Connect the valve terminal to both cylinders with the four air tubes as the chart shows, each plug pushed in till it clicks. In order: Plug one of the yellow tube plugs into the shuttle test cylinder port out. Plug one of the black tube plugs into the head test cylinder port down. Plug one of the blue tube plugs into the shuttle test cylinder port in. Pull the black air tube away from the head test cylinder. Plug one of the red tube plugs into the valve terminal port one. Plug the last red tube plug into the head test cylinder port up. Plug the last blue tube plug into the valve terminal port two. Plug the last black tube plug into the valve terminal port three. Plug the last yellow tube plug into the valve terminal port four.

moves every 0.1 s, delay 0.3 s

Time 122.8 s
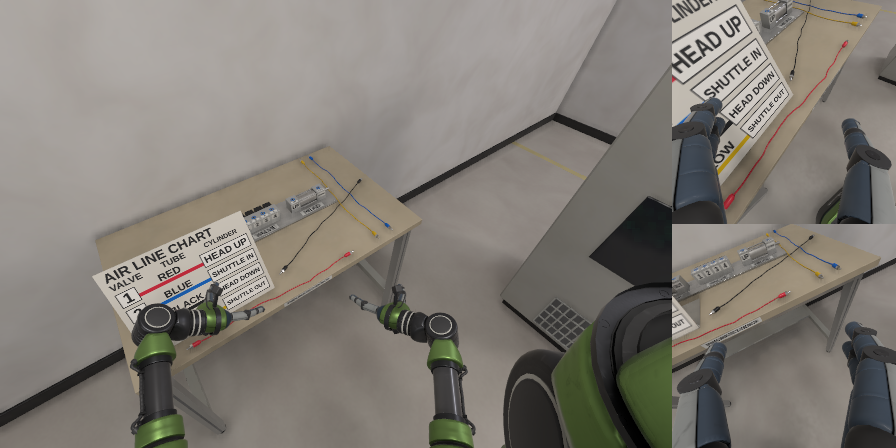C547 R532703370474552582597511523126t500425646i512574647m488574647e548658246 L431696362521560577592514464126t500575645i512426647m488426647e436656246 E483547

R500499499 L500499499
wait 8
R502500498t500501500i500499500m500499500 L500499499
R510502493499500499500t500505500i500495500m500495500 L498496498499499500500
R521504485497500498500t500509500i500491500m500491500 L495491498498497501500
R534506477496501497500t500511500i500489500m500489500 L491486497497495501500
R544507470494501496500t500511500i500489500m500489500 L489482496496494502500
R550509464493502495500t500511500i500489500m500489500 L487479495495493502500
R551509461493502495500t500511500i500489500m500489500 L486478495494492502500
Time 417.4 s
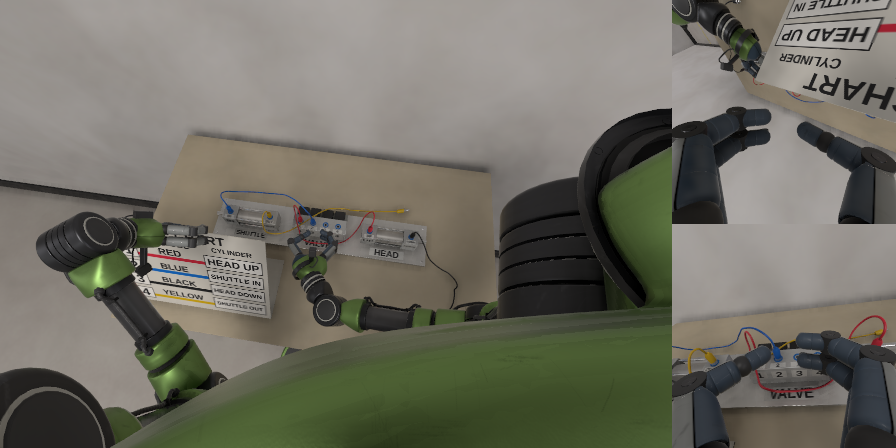C566 R488700332513528595598508484024t500479629i512520631m488520631e575649261 L427659316566569530426554540025t500522630i512479630m488479630e446653229 E481567

R523500479486517513500
R523504479486517513500
R523508478486517513500
R523510478487518513500
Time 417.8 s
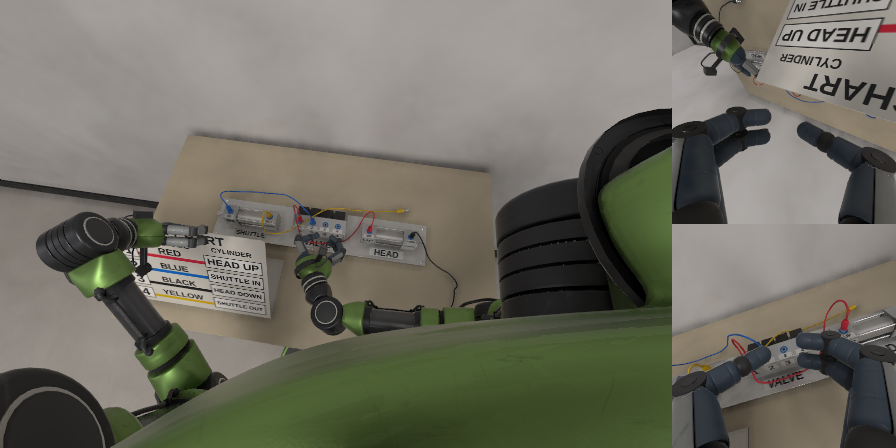C566 R495697326524544587592519465025t500479629i512520631m488520631e579648263 L427659316566569530426553540025t500522630i512479630m488479630e445653229 E481567

R524511477487518513500
R524512477486518513500
R523513476486518513500
R523514476486518512500
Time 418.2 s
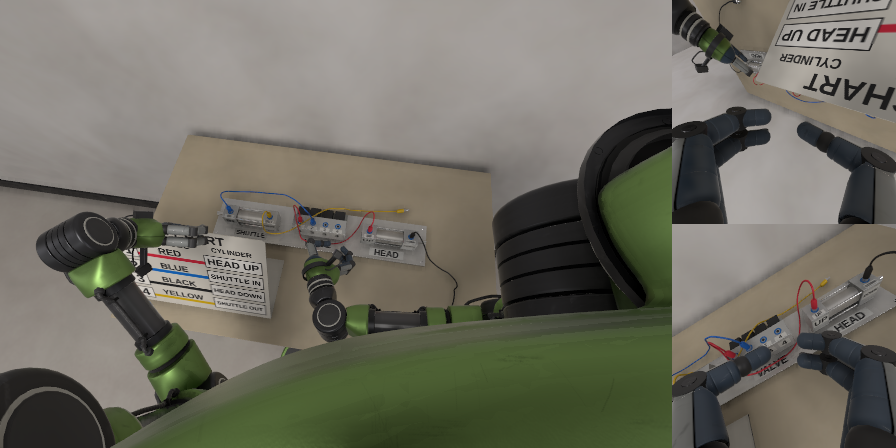C566 R502699320530558575582524448025t500479629i512521631m488520631e582647264 L427659316566569530426553540025t500522630i512479630m488479630e445653229 E481567

R523515476486518512500
R523515476486518512500
R523515475486518512500
R524515474486518512500
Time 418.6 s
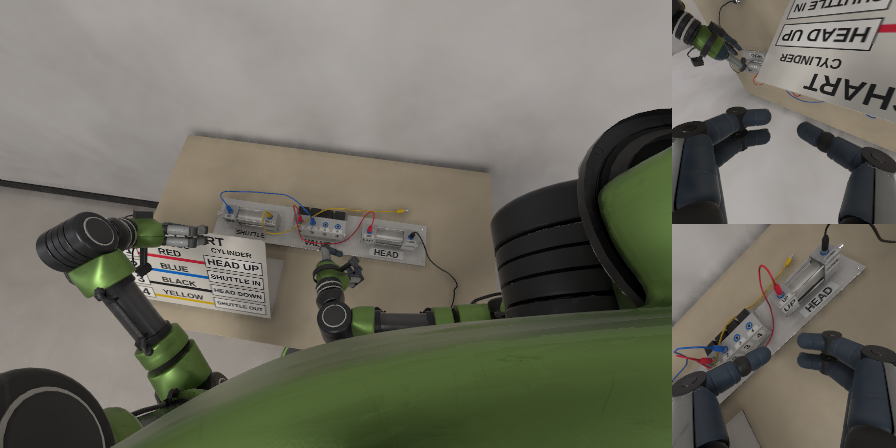C566 R509704313534573559567526430025t500479629i512521631m488520631e585646265 L427659316566569530426553540025t500522630i512479630m488479630e445653229 E481567

R523515474487518512500
R524515474487518512500
R522515474487518512500
R523516473486518512500
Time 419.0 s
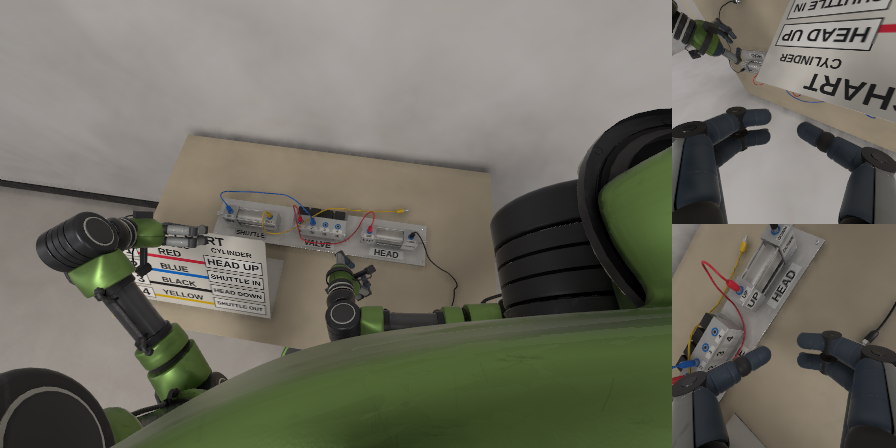C566 R516709305533585541548522415025t500479629i512521631m488520631e589644264 L427659316566569530426553540025t500522630i512479630m488479630e445653229 E481567

R522517473486518512500
R522517473486518512500
R521518473487519512500
R521519474487519512500
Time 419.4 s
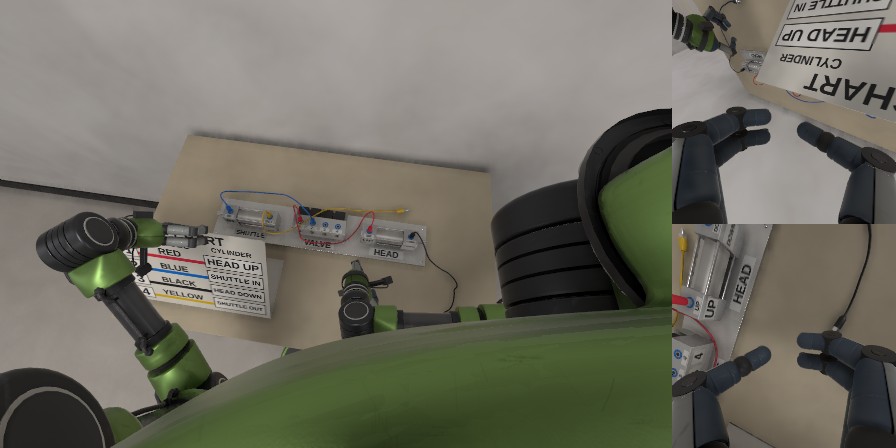C566 R524715295526595519526512404025t500479629i512521631m488520631e597640263 L427659316566569530426553540025t500522630i512479630m488479630e445653229 E481567

R520521475487519512500
R519523476488519512500
R516524478489518511500
R513523481490517510500
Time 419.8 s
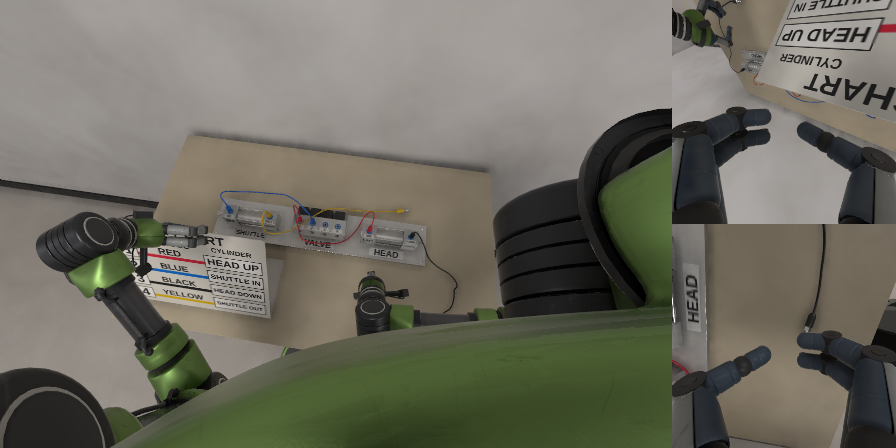C566 R530721287516599501505500400025t500479629i512521631m488520631e604635259 L427659316566569530426553540025t500522630i512479630m488479630e445653229 E481567

R509520486492514508500
R506516490494512507500
R503510493
hold
